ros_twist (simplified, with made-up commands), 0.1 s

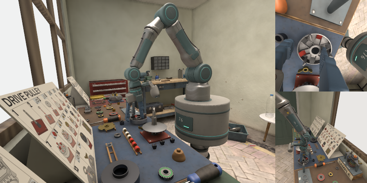R 447 -47 33, -16 2 -99, -98 11 16, 75. Base. Camera 789 606 300, -44 -88 -16, -89 46 -5

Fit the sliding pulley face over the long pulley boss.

twist: {linear: {x: 0.000, y: 0.000, z: 0.000}, angular: {x: 0.00, y: 0.00, z: 0.00}}
gripper: {position: 0.058}
cmd_vel: {linear: {x: 0.000, y: 0.000}, angular: {z: 0.00}}
